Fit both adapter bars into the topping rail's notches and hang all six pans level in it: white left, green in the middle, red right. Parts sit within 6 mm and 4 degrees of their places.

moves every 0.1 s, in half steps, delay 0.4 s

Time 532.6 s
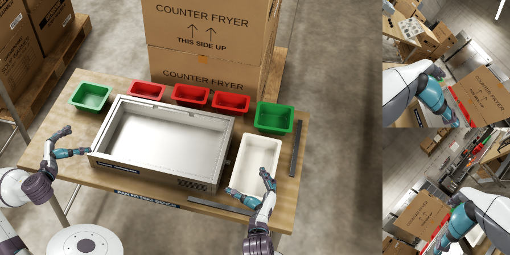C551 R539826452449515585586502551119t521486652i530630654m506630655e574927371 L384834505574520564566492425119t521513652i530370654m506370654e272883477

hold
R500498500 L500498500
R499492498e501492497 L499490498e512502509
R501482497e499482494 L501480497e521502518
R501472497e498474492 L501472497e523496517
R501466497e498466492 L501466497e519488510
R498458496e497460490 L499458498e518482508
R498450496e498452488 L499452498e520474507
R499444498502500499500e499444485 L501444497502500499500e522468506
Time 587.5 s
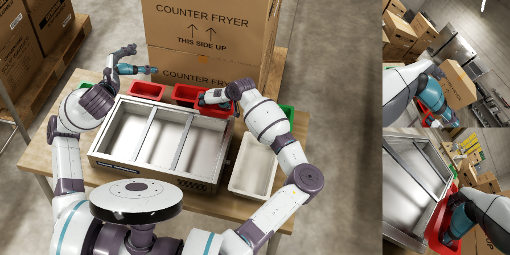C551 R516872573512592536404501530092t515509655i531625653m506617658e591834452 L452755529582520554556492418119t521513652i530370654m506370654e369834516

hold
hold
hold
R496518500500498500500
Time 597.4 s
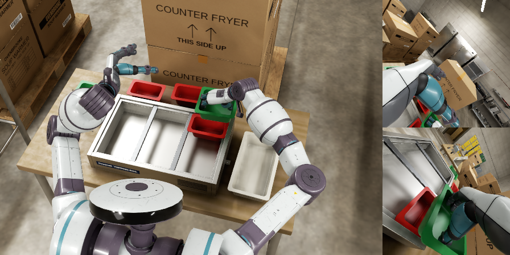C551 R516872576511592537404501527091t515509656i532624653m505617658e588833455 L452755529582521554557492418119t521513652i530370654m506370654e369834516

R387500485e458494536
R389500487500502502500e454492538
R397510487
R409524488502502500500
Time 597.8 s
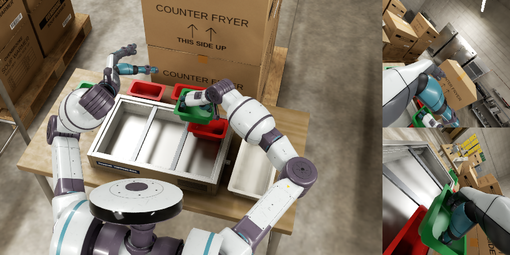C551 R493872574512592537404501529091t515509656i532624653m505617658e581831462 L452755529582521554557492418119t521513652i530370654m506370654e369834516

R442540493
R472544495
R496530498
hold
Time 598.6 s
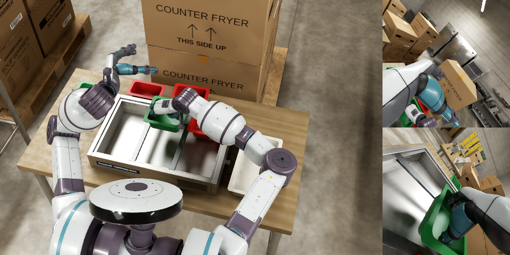C551 R466880570513592537405501531091t515509656i532624653m505617658e569835471 L453755529582521554556492418119t521513652i530370654m506370654e370834516

hold
R500500502
hold
hold
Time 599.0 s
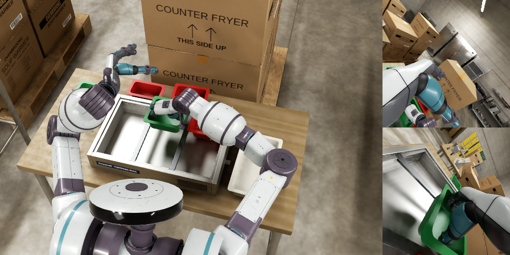C551 R466880570512592537405500531091t515509656i532624653m505617658e569835471 L452755529582520554556492418119t521513652i530370654m506370654e370834516

hold
R500520498502500502500e504506496
R502540496504498502500
R504556496
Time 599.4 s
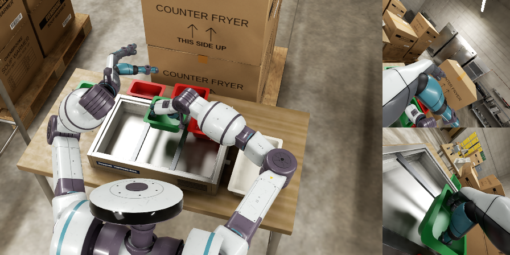C551 R466881571512592537405500531091t515509656i532624653m505617658e569835471 L452755529582521554556492418119t521513652i530370654m506370654e370834516

R502554496502498500500
R500550498502500500500
R500542500
R500532500
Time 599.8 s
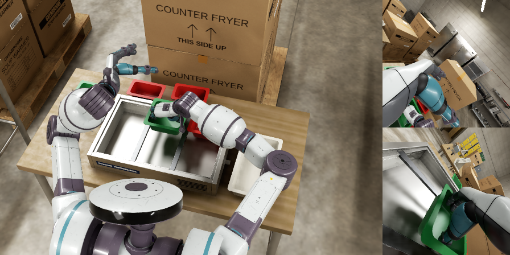C551 R466887570511592539405499530091t515509655i532624653m505617658e570838470 L452755529582520554556492418119t521513652i530370654m506370654e369834516

R500522500
R500510502
R502508504
R502504506
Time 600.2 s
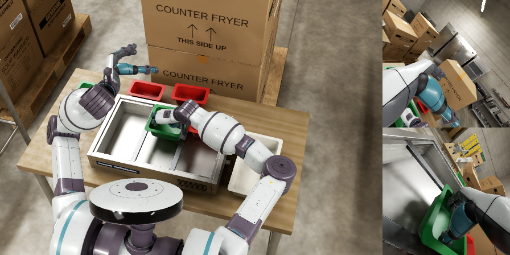C551 R466897570511591539405499530091t515509655i532624653m505617658e570844469 L452755529582521554556492418119t521513652i530370654m506370654e369834516

R500506504
R500508502e498498502
R500512500e500498500
hold
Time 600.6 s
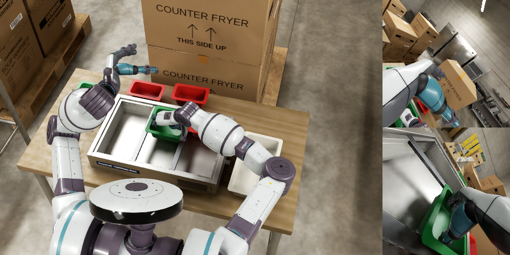C551 R466898571511591539405499530091t515509655i532624653m505617658e569845469 L452755529582521554556492418119t521513652i530370654m506370654e369834516

hold
R500506500
hold
Rt506486498i498492502m501508497 L500502504t500499500i500501500m500502500
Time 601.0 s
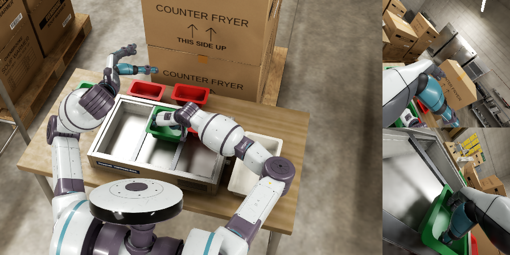C551 R466899571511591540405499530091t515509655i532624653m505617658e569844469 L452755529582520554556492418119t521513652i530370654m506370654e369834516

R500504500500498500500t507490498i498488502m501504497 L503512512504506506500t500495501i500505501m500505500e469510489
R500502502t506494498i498485502m501502497 L507526524509512512500t500492501i500508501m500508500e449526480
R500502502t504497498i500487500m500501498 L510544538513518517500t500490501i500509501m500510500e441548471
R498502502500498500500t503500499i500490500m500499499 L512554547515522521500t500490500i500510500m500511500
Rt502502499i500490500m500496499 L514560551517524523500t500490500i500510500m500511500
R498502502t502505500i500490500m500494500 L514560551519526523500t500490500i500510500m500511500
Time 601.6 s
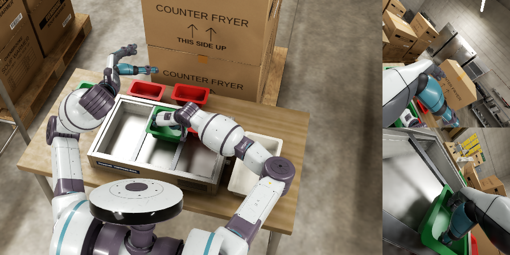C551 R466899571511591540404499529084t518509655i530615655m506612656e569844469 L453756530582522553555495416116t522510653i530374654m506373654e364836514

Rt501508500i500495500m500491500 L515562553519526525500t500489500i500510500m500510500
R496494500t500508500i500496500m500490500 L515562553519526525500t500489500i500510500m500510500
R498474500t500502500m500495500 L516560551519526523500t500489500i500510500m500511500
R500448500t500502500m500495500 L518560551519526523500t500501500i500500499m500501500e460534466
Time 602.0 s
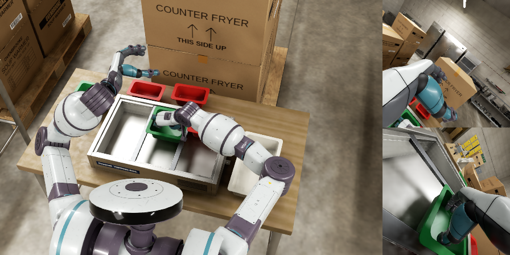C551 R466899571510591540404499528072t521512654i530601655m506608654e569845469 L456768539585530543541512410089t522497653i530388655m506387654e353849507

R504418498t500504499i500496499m500498499 L519560553519526523500t500493500i500505500m500502500e465524470
R510402494t501515498i500489499m500495499 L516560551519526525500t500501500i500502500m500502500
R535408480498500500500t500501500i500501500m500499500 L516560551519526525500t500497500i500505500m500505500
R564430465496500500500e554462467 L518562551519526525500t500499500i500502500m500501500
